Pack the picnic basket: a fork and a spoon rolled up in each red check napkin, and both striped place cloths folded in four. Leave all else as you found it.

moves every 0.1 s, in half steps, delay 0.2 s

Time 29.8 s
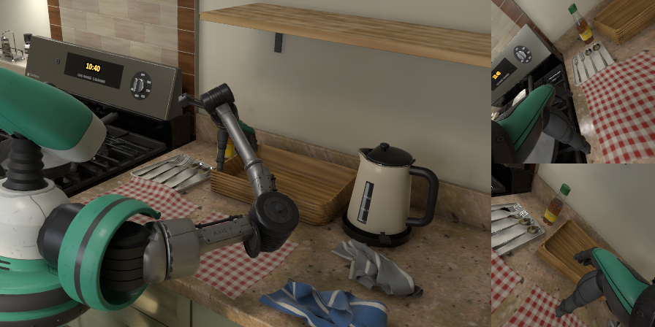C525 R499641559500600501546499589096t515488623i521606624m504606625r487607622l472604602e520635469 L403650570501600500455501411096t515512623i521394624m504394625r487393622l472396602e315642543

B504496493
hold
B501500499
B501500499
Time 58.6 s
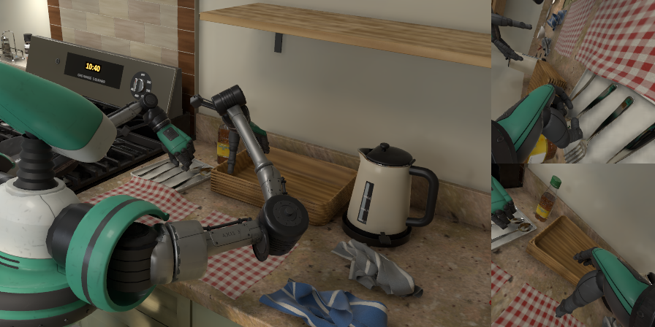C525 R505642557500600501548499588096t515488623i521606624m504606625r487607622l472604602e524635467 L461674610527593524434500575010t518471606i518436607m506457574r490460566l478461560e384641556

L507516505
L507514505
L505512503
L502508502
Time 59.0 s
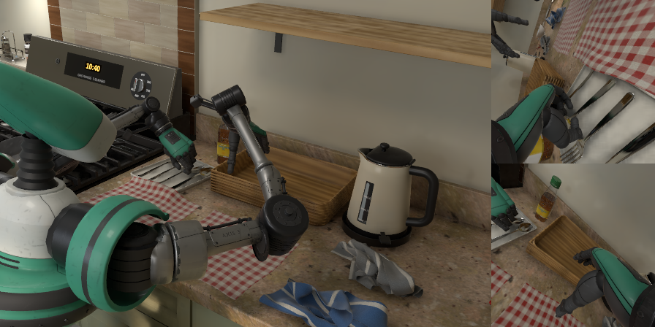C525 R505642557500600501548499588096t515488623i521606624m504606625r487607622l472604602e524635467 L462677611527593524434500575009t517470606i518436607m506457574r490460566l478461560e387641555

L502504502
L502502502
hold
hold
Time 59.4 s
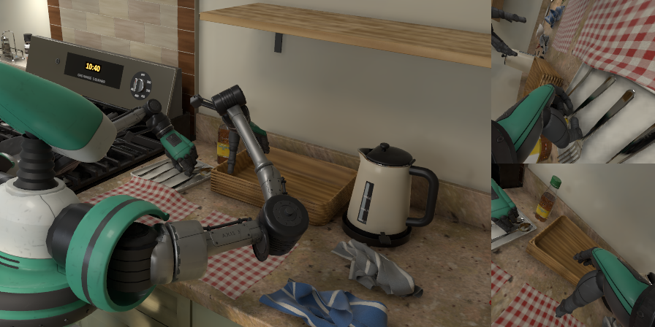C525 R505642557500600501548499588096t515488623i521606624m504606625r487607622l472604602e524635467 L463679612527593524434500575009t517470606i518436607m506457574r490460566l478461560e389640554

hold
Lt500495500i500504500
hold
Li500504500
Li500505500
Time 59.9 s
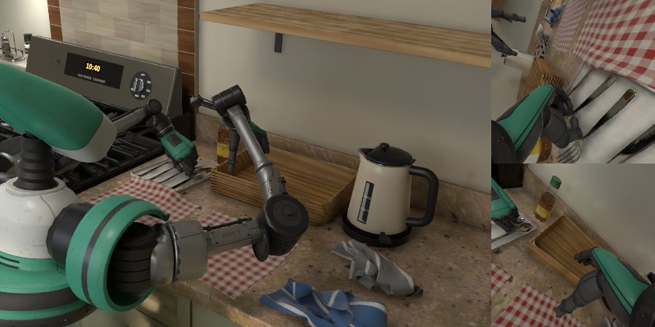C525 R505642557500600501548499588096t515488623i521606624m504606625r487607622l472604602e524635467 L463679612527593524434500575008t517469606i518437607m506457574r490460566l478461560e390639554

Lt500499500
Lt500499500i500505500
Lt500498500i500505500
Lt500497500i500505500
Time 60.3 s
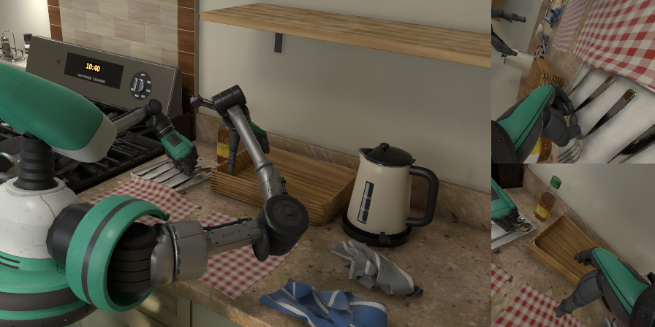C525 R505642557500600501548499588096t515488623i521606624m504606625r487607622l472604602e524635467 L463679612527593524434500575001t517465606i518442608m506457574r490460566l478461560e390639554

Lt500497500i501504500
Lt500500499i500501499
Lt501498497i501503497m500500497r500500497l501500497
hold
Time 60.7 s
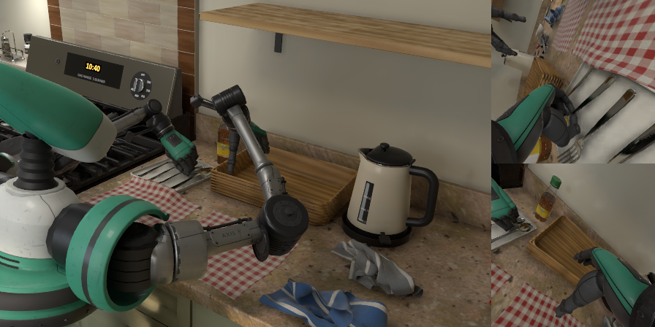C525 R505642557500600501548499588096t515488623i521606624m504606625r487607622l472604602e524635467 L463679612527593524434500575000t517464607i519446609m506457574r490460566l478461560e390639554

Lt501496498i501504498m500500497r500500497
Lt500496499m500500497r500500497l501500497
Lm500500497
Lm500500497r500500497
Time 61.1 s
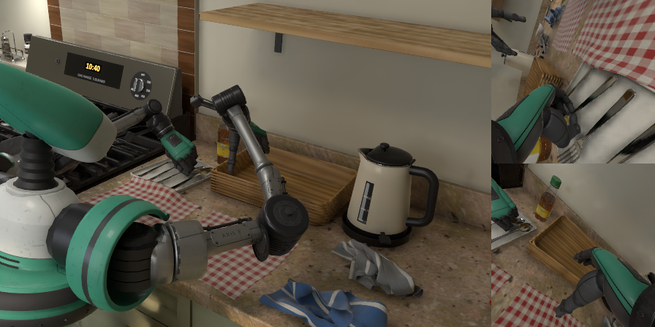C525 R505642557500600501548499588096t515488623i521606624m504606625r487607622l472604602e524635467 L463679612527593524434500575000t518464605i519447607m506457571r490460563l479461557e390639554

Lm500500497l500499498
hold
Lm500499498r500499498
hold
L500496498m500499498r500499499l500499499
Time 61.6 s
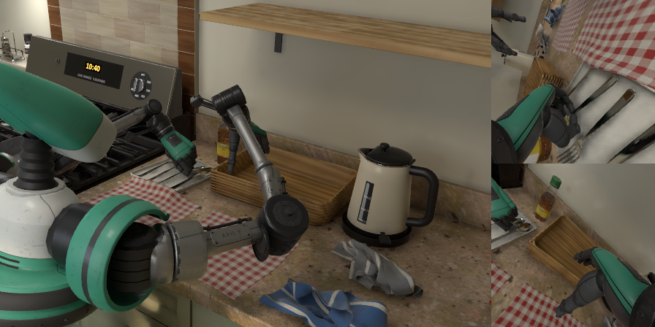C525 R505642557500600501548499588096t515488623i521606624m504606625r487607622l472604602e524635467 L463679612527593524434500575000t518463606i519447608m506456566r490460559l479460553e390640554

L500494498
L498490500
L498484500r500498499
L500482498
L500482498
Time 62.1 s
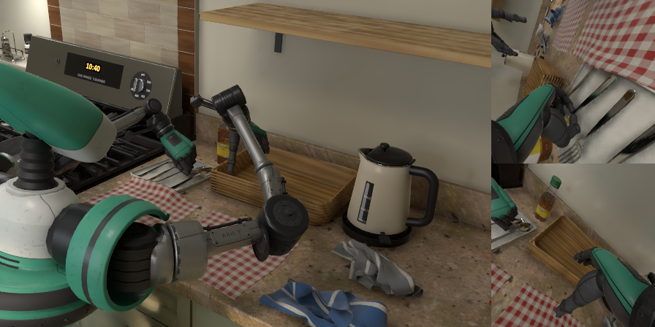C525 R505642557500600501548499588096t515488623i521606624m504606625r487607622l472604602e524635467 L463678612527593524434500575000t518463606i519447608m506455564r490459558l478459552e389639554

L498480498
L498482498i500503499
L500484498
L500488498t501497499
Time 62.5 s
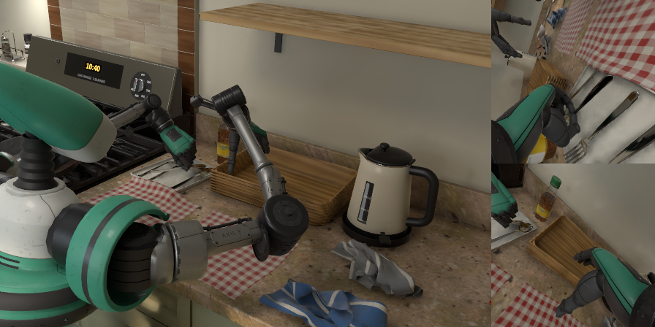C525 R505642557500600501548499588096t515488623i521606624m504606625r487607622l472604602e524635467 L462674612527593524434500575000t518463606i520448607m506455564r490457557l478459552e389638554

L500490498t501496499
hold
hold
hold
